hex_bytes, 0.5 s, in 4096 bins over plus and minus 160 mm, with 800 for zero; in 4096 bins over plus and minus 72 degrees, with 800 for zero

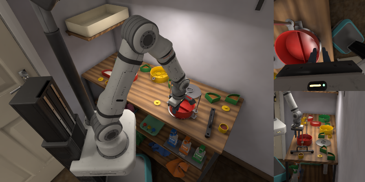R 177 743 582, 0 100 0, -70 0 -72, 19. Base. Camera 810, -5 70 72, 100 7 0

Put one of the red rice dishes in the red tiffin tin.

5D38646CA8058017EC927800800800
